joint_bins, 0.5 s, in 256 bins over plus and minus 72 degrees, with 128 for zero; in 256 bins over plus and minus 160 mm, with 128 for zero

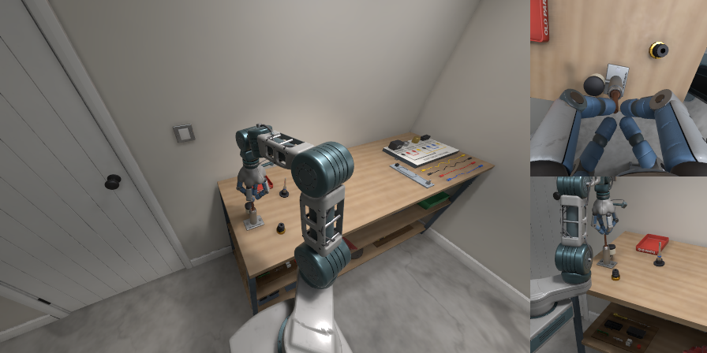R joints 35 -51 7 100 1 74 -134, 531 -2 1048, -1 -1 -100, -86 52 0, 15, tips 0 -19 154, 17 0 153, 0 15 153, -17 0 153. Torso joints 588. Base. Camera 21 134 1572, 73 -27 -62, -35 -94 0

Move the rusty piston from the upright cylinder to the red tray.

129 126 133 136 128 115 129 24 128 135 128 122 128 128 128 120 128 135 128 128 128 128 128 128
